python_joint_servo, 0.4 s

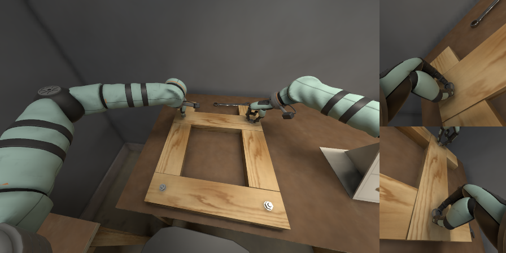R joints 84 57 -71 76 127 -63 -18, 617 -163 55, 0 0 -100, 44 90 0, 5, tips 11 26 104, 13 50 105, 6 37 55. L joints 91 54 -79 97 79 -85 105, 608 148 57, 0 0 -100, -99 -15 0, 5, tips 13 -26 104, 13 -51 105, 6 -37 57. Torso joints 202. Base. Camera 171 17 461, 66 15 -74, 19 -98 -3
right.servo_j([1.472, 0.990, -1.242, 1.323, 2.214, -1.092, -0.314])
right.gripper.move(0.005)
right.move_thumb(0.011, 0.026, 0.104)
right.move_index(0.013, 0.050, 0.105)
right.move_middle(0.006, 0.037, 0.055)
left.servo_j([1.588, 0.945, -1.383, 1.700, 1.383, -1.481, 1.828])
left.gripper.move(0.005)
left.move_thumb(0.013, -0.026, 0.104)
left.move_index(0.013, -0.051, 0.105)
left.move_middle(0.006, -0.037, 0.057)
torso.move(0.202)
base.move(0.000, 0.000, 0.000)

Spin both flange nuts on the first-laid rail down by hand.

right.servo_j([1.594, 1.079, -1.463, 1.573, 1.693, -0.847, 0.544])
right.gripper.move(0.000)
right.move_thumb(0.015, 0.039, 0.100)
right.move_index(0.014, 0.041, 0.102)
right.move_middle(0.006, 0.038, 0.052)
left.servo_j([1.492, 1.032, -1.282, 1.675, 1.442, -1.110, 1.064])
left.gripper.move(0.000)
left.move_thumb(0.014, -0.036, 0.101)
left.move_index(0.015, -0.039, 0.101)
left.move_middle(0.006, -0.037, 0.054)
